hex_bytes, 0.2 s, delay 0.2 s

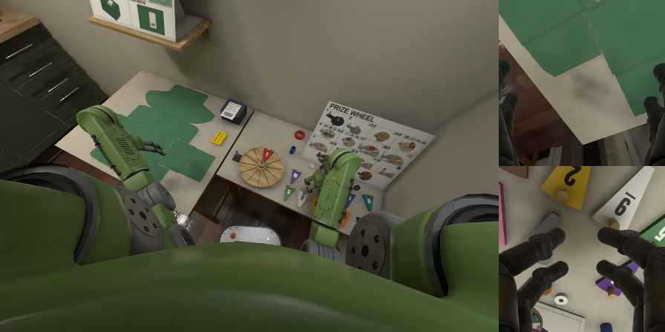R 301 728 242, -1 100 1, -100 -1 -10, 29, tips 19 -22 146, 18 23 146, -18 22 146, -18 -22 146. L -455 647 341, 0 100 0, 81 0 58, 126, tips 18 74 147, 18 -74 147, -18 -74 147, -18 74 147. Base. Camera 794, 0 90 43, 100 0 0

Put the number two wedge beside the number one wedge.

8257E980F800800800C59800800800800800800800800800800800800800800800800800800000800800800800800800800800800800800800800800800
